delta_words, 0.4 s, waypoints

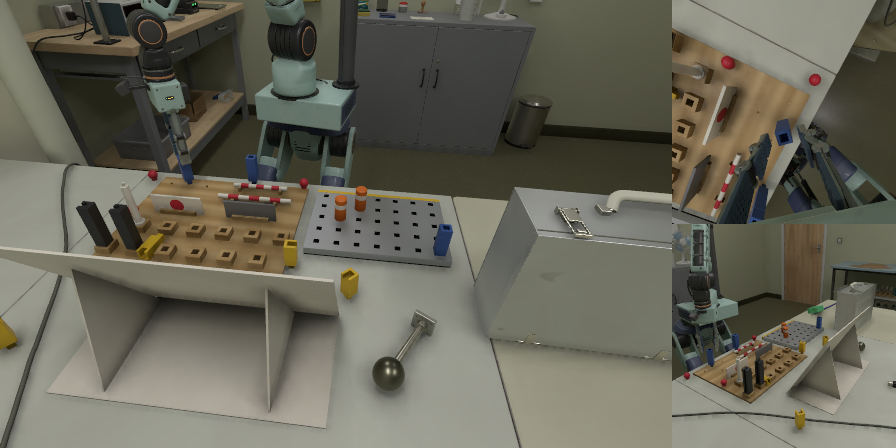R -389 427 813, 0 100 0, -56 0 83, 47. Base. Camera 533, 2 63 78, 100 -3 0

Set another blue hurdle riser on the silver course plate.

R down 16 tipaway 0 close 1
